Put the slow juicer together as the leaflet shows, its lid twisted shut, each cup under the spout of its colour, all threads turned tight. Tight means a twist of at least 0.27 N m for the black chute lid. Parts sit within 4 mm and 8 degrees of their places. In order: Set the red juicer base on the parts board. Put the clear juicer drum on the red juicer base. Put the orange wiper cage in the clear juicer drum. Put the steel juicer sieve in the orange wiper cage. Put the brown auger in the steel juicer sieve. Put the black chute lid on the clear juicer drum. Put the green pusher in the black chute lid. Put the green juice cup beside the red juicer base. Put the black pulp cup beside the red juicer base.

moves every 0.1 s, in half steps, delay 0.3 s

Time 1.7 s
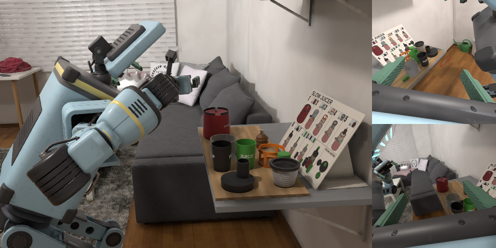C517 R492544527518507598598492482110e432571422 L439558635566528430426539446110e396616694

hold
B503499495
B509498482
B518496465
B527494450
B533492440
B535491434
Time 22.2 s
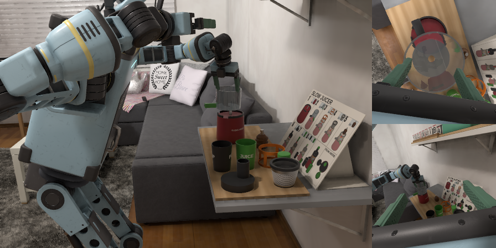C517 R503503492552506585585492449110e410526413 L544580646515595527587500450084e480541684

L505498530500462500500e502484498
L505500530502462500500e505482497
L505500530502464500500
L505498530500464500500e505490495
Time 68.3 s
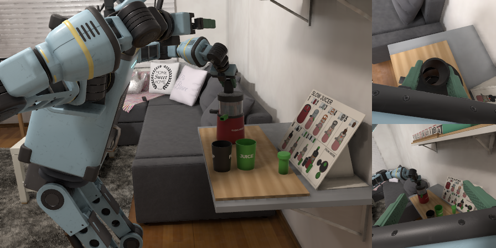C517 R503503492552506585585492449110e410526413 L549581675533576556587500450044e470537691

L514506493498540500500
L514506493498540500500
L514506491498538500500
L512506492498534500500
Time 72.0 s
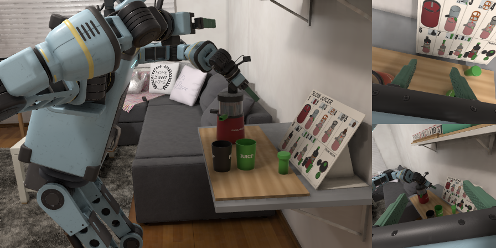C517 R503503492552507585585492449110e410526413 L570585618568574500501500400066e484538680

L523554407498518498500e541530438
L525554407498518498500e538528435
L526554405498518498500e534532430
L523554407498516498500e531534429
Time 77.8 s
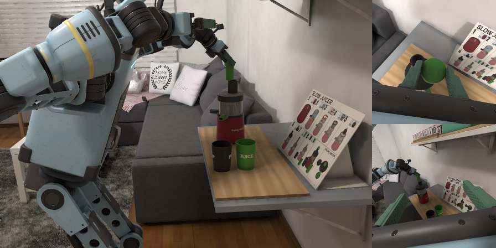C517 R503503492552506585585492449110e410526413 L548552658565571528539500408046e459530696

L516504545
L517504543
L514506536498500500500
L509512523
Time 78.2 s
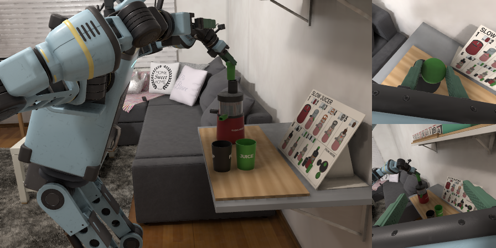C517 R503503492552506585585492449110e410526413 L551552664565571528539500408046e457531697

L504518509
L500522502
L498520500e493498503
hold
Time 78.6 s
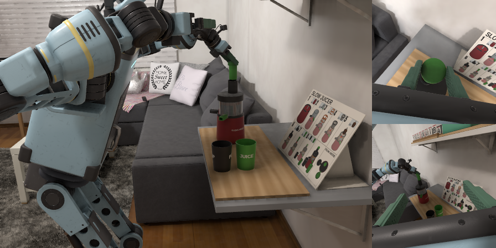C517 R503503492552506585585492449110e410526413 L554554672565571527539499408046e454532698

L500502500
hold
hold
L500522500
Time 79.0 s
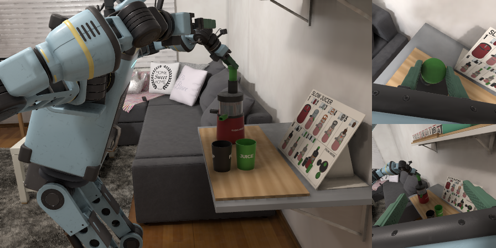C517 R503503492552506585585492449110e410526413 L554558672565571527539499408046e454532698

L500546500
L500554500
L500546500
L500536500
L500526500
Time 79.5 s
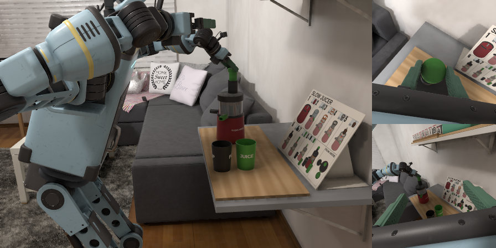C517 R503503492552506585585492449110e410526413 L554563672565571527539499408046e453533698

L500514500
hold
hold
L500502498500500500522
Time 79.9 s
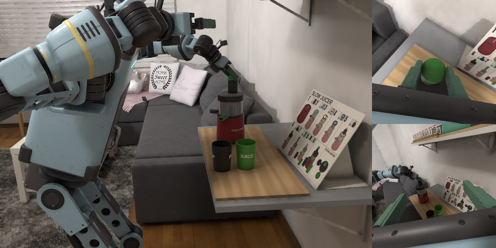C517 R503503492552506585585492449110e410526413 L554571672565571527539499408046e453535699

L500500498
hold
hold
hold
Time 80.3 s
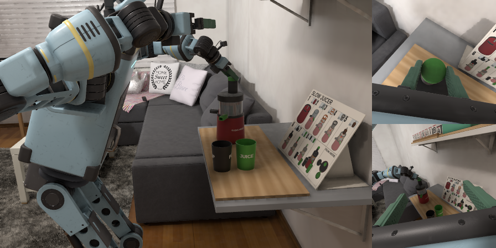C517 R503503492552506585585492449110e410526413 L554571672565571527539500408053e453535699

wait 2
L500472500
L500446492500502500500
L499444459500506500500
L497464421500512502530e536480486
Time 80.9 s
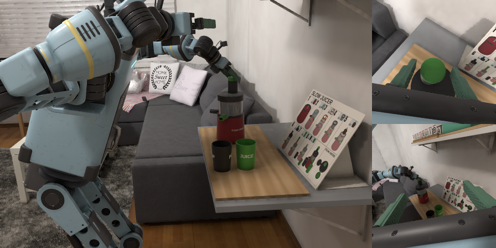C517 R503503492552506585585492449110e410526413 L554571672565571527539499408068e453535699

L498494399499516504500
L497524395499518504500
L497548399499518504500
L498554403500516502500
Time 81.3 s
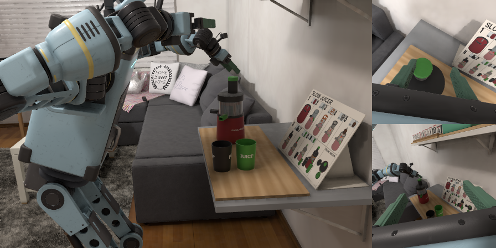C517 R503503492552506585585492449110e410526413 L553561663566571524534499406073e457532697

L498560403500516502500
L497564405500518502500e552516469
L497564407499518504500
L497562407499518504500
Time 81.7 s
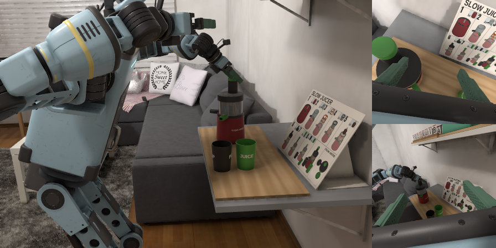C517 R503503492552507585585492449110e410526413 L553569641567573515522500403098e467534692

L497562407500518502500
L496564409500516502500e551528454
L494566408500516502500e550528450
L497564407500518502500
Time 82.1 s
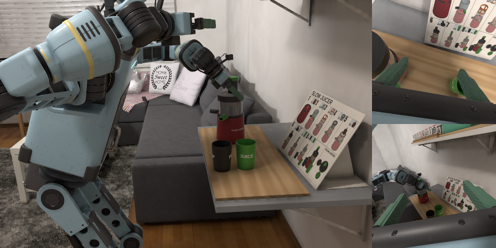C517 R503503492552507585585492449110e410526413 L552583621567574506509500400098e479539685

L496562411499518504500
L496556417499516504500
L496544436500512502500
L498530456500508500500e520514468
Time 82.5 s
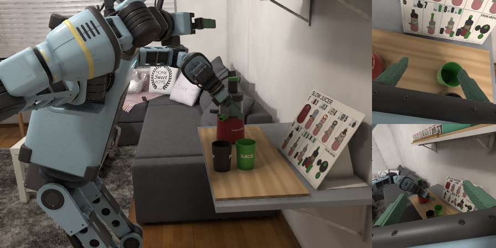C517 R503503492552506585585492449110e410526413 L551597601566575498497500400098e489545674

L499516477
hold
hold
hold
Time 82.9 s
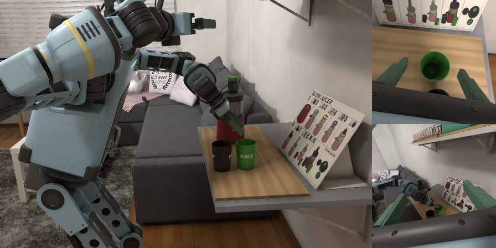C517 R503503492552507585585492449110e410526413 L551607587564577492488500401098e496552665

hold
L515520499
L528542496
L528552496
L521550499
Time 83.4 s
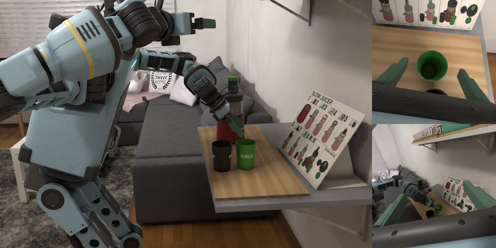C517 R503503492552506585585492449110e410526413 L551607586564576492487500401098e496552664

L513546499
L508538500500500500468
L504524499e501504494
Le503498497
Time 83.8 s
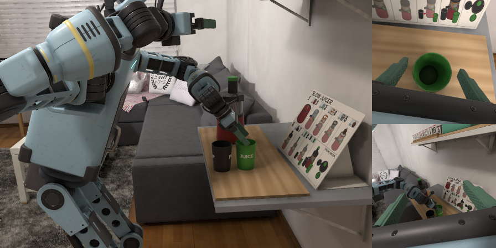C517 R503503492552506585585492449110e410526413 L556617585564577492487500401098e497557661

L500500500
hold
hold
hold
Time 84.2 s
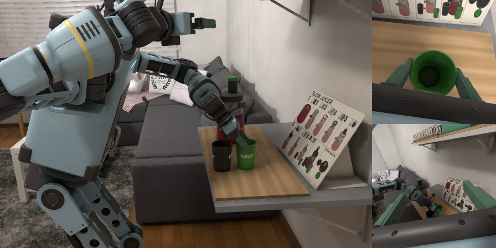C517 R503503492552506585585492449110e410526413 L557623585564577492487500401078e497559659

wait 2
L500472500
L500444502
L493420515500496500500
L479422536502488500500e490456533
